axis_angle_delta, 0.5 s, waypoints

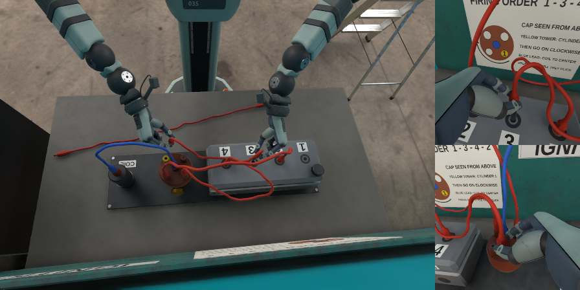R 593 -130 195, 19 74 -64, 96 -26 -3, 2, tips 14 32 104, 13 54 105, 6 38 52, -9 37 46. L 651 126 198, 42 -62 -66, -82 -58 2, 1, tips 14 -30 105, 14 -50 106, 5 -38 52, -9 -37 46. Base. Camera 869 -65 829, -37 10 -92, 9 99 7

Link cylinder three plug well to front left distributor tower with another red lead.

right position: 0.1 0.1 0.0; rotation: 0.12 -0.97 -0.20 1.5; gripper: 0.0; thumb: 0.1 1.3 -0.5; index: 0.3 -1.5 -0.5; middle: 0.0 0.0 0.1; ring: 0.0 -0.1 0.1
left position: 0.3 -0.2 -0.1; rotation: -0.13 -0.99 0.02 1.8; gripper: 0.0; thumb: 0.2 -1.6 -0.6; index: 0.2 1.7 -0.6; middle: 0.0 0.0 0.0; ring: 0.0 0.0 0.0
base: 0.0 0.0 0.0
